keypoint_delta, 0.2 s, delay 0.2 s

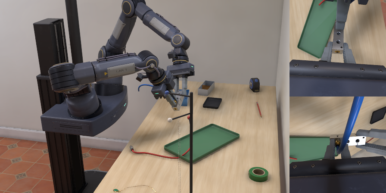R 91 586 1401, 44 85 29, 35 -46 82, 12. L 125 576 1458, -5 84 -53, -82 27 50, 25. Camera 734, -2 37 93, 100 4 0

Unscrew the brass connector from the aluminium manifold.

R501501500515490508486510493 L500500500517492486477505511
